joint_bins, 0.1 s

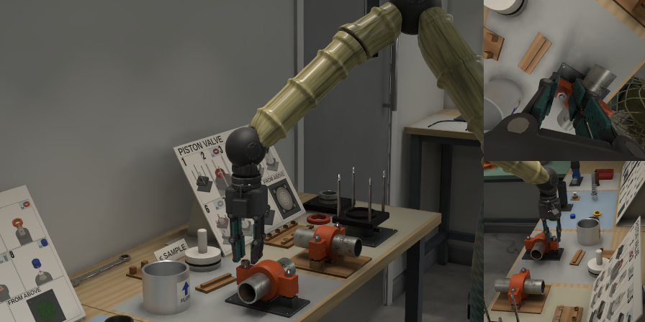R joints 146 27 25 114 133 52 132, 669 -201 100, 0 0 -100, -100 1 0, 27. Torso joints 505. Camera 169 1319 683, 31 -92 -23, -95 -31 -2

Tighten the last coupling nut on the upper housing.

123 134 137 126 120 135 91 62 128
